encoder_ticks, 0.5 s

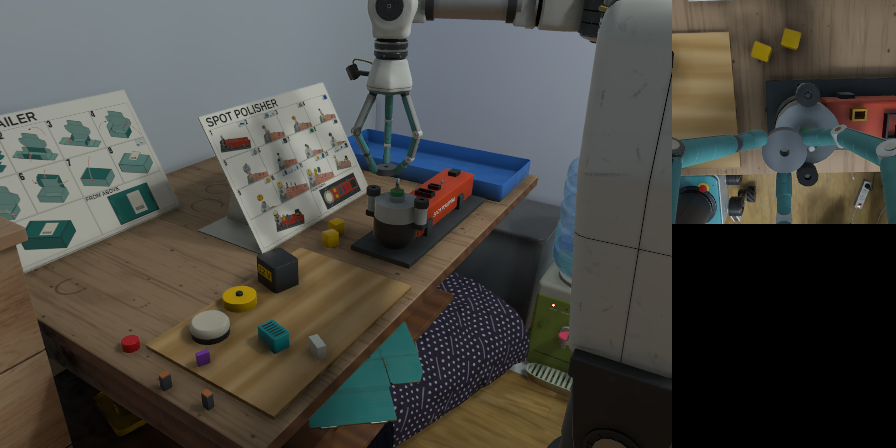R joints 96 71 -92 93 -89 90 -39, 508 -401 935, -1 0 -100, -50 -87 0, 36, tips 0 -24 198, 21 13 199, -22 12 199. Torso joints 334. Base. Camera -3 468 1297, 53 -73 -44, -81 -59 0
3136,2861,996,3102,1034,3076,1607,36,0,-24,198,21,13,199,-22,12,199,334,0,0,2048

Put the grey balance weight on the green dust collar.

3121,2899,997,3099,1025,3063,1566,21,0,-12,195,5,3,193,-5,3,193,334,0,0,2048
